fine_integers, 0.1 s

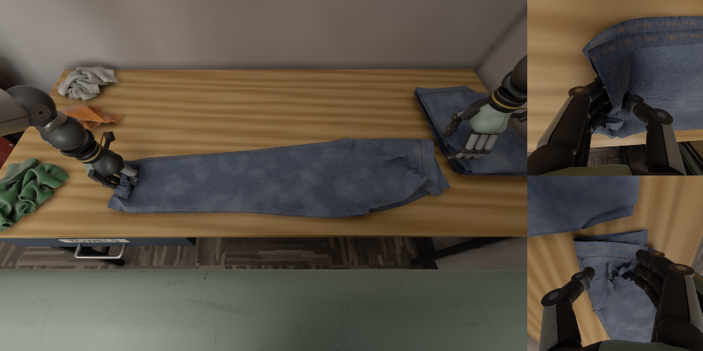R 524 -537 903, 0 1 -100, -100 1 0, 60, tips 0 -40 145, 23 38 147, 0 38 147, -23 37 147. L 456 414 800, 1 -10 -99, 0 -99 10, 6, tips 0 16 145, 23 -3 147, 0 -8 148, -23 -4 147. Base. Head 0 60. Camera 120 0 1431, 49 0 -87, 0 -100 0
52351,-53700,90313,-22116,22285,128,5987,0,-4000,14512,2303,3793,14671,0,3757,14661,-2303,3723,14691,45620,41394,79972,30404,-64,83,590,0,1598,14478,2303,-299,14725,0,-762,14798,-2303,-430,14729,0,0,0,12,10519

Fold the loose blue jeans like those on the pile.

52358,-53701,90313,-22119,22288,127,5984,0,-3991,14505,2303,3825,14663,0,3818,14648,-2303,3803,14688,45520,41310,79646,30409,-76,44,0,0,-1321,12922,2303,1376,13862,0,1098,13848,-2303,1148,13861,-12,-3,0,10,10516
